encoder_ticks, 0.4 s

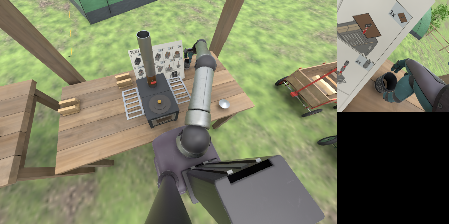R joints 31 80 7 28 19 40 -43, 767 -314 90, 0 0 -100, 100 1 0, 68, tips 15 5 124, 24 88 125, 6 88 125, -10 40 66, -22 39 60. Torso joints 597. Base. Camera 2 132 802, 41 -14 -90, -32 -95 0
2399,2963,2127,2372,2264,2507,1556,68,15,5,124,24,88,125,6,88,125,-10,40,66,-22,39,60,597,0,0,2048

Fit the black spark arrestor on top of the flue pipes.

2400,2984,2130,2362,2265,2496,1549,68,15,5,124,23,88,125,6,88,125,-10,40,66,-21,39,59,597,0,0,2048
